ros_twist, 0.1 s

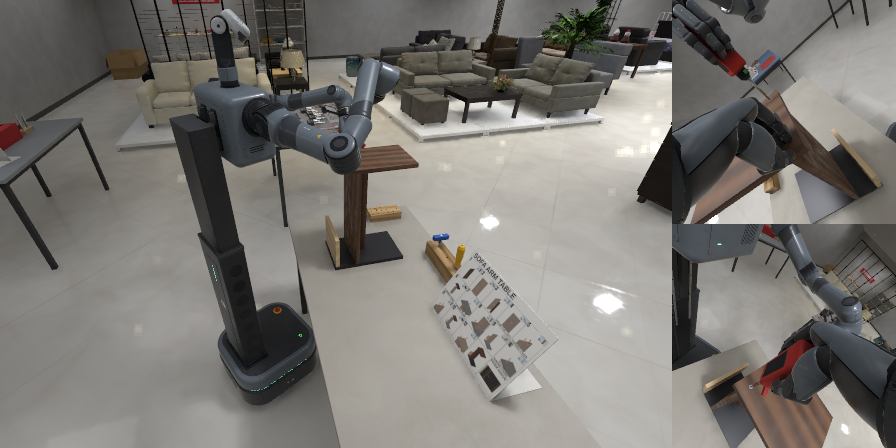R 402 -277 1380, 1 1 -100, -2 100 1, 35, tips 15 24 123, 26 75 124, 6 78 124, -15 70 121. L 484 -104 1234, -6 -11 -99, 47 87 -13, 11, tips 17 -33 123, 25 -60 124, 6 -60 124, -14 -60 120. Base. Camera -471 -1195 1799, 53 64 -56, 77 -64 -1

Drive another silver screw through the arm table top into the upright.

right_twist: {linear: {x: 0.000, y: 0.000, z: 0.000}, angular: {x: 0.00, y: 0.00, z: 0.00}}
right_gripper: {position: 0.020}
right_thumb: {thumb_x: 0.000, thumb_y: 0.000, thumb_z: 0.000}
right_index: {index_x: 0.000, index_y: 0.000, index_z: 0.000}
right_middle: {middle_x: 0.000, middle_y: 0.000, middle_z: 0.000}
right_ring: {ring_x: 0.000, ring_y: 0.000, ring_z: 0.000}
left_twist: {linear: {x: 0.000, y: 0.000, z: 0.000}, angular: {x: 0.00, y: 0.00, z: 0.00}}
left_gripper: {position: 0.000}
left_thumb: {thumb_x: 0.010, thumb_y: -0.060, thumb_z: -0.020}
left_index: {index_x: -0.005, index_y: 0.030, index_z: -0.015}
left_middle: {middle_x: 0.000, middle_y: 0.015, middle_z: -0.010}
left_ring: {ring_x: 0.000, ring_y: 0.000, ring_z: 0.000}
cmd_vel: {linear: {x: 0.000, y: 0.000}, angular: {z: 0.00}}
